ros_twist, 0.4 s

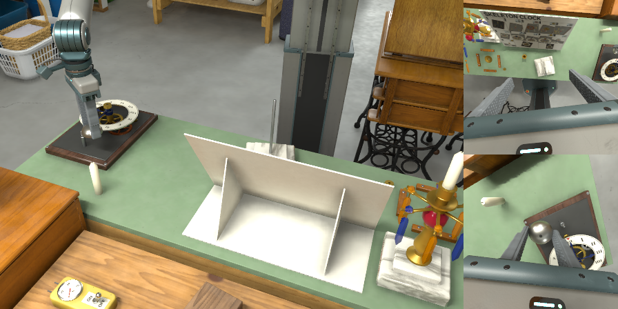R 473 -596 115, 0 0 -100, -72 -70 0, 55. L 513 -99 534, 0 0 -100, 0 -100 0, 128. Base. Camera 1381 -69 788, -78 -12 -61, -17 99 1

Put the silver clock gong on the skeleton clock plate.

right_twist: {linear: {x: -0.056, y: -0.091, z: -0.040}, angular: {x: 0.00, y: -0.01, z: 0.02}}
right_gripper: {position: 0.045}
left_twist: {linear: {x: 0.000, y: 0.000, z: 0.000}, angular: {x: 0.00, y: 0.00, z: 0.00}}
left_gripper: {position: 0.128}
cmd_vel: {linear: {x: 0.000, y: 0.000}, angular: {z: 0.000}}
